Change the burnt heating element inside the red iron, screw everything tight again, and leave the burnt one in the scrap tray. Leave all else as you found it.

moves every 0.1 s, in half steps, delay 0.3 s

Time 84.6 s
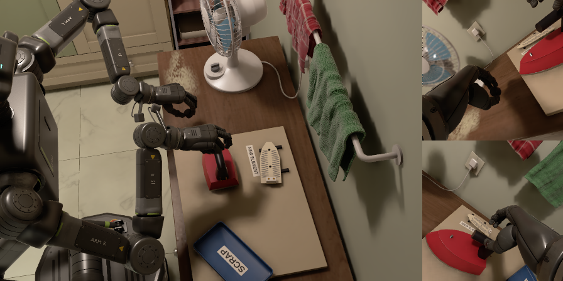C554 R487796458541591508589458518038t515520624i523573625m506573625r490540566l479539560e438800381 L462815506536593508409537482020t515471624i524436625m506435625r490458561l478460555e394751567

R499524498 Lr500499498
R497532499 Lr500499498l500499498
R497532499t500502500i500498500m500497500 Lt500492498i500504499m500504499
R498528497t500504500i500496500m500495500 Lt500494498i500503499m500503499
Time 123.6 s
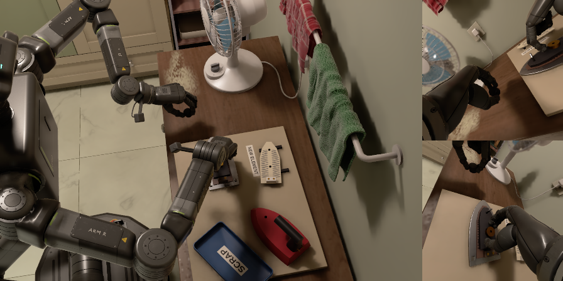C554 R487820461500600499536501593034t515522624i524571625m506571625r490541562l478540557e453765365 L462815506537593508409537482019t515470624i524437626m506436625r490457556l478459551e394750567

R500498500500608500500r500499501 Li500501500l501500501
R500498500500612500500r500499501 Lt500496499m500503499r500501502l501501502
R500498500500612500500e504518597 Lt500497499m500502499r500501502l501501502
R499500498500610500500 Lr500501503l501501502
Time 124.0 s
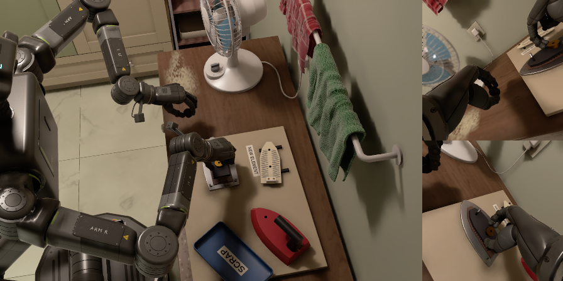C554 R487820461500600500584501554034t515522624i524571625m506572625r490541565l478539559e453767369 L462815506536593508409537482019t515471624i524437626m506436625r490457556l478459551e394750567

R498500497498604501500t500505500i500496500m500496500 Lt500498500i499500500m500501500r500501503l500501502
R496502497498592501500e494496588 Ll500500502
R496502497498568501500t500505500i500496500m500496500e499476564 Lt500496499
R498498497497534499500t500504500i500496500m500496500 Lt500497499r500500501
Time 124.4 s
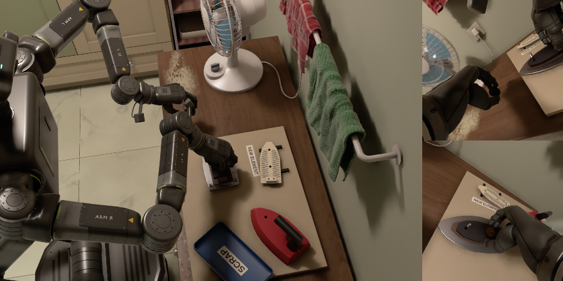C554 R487820461500600501598500481034t515522624i524571625m506572625r490540566l478539559e454772386 L462815506536593508409537482020t515471624i524437626m506435625r490459559l479460554e395751567

R498498497498510501500t500501500i499500500m500500501 Ll501500501
Rt500505499i499498500m500498500r500500499l500500499 Lr500500501
Rt500506498i500497499m500498499r500500497l501500497 Lr500500501
R499498498500496500500t500507499m500497499 Li500501499m500502499
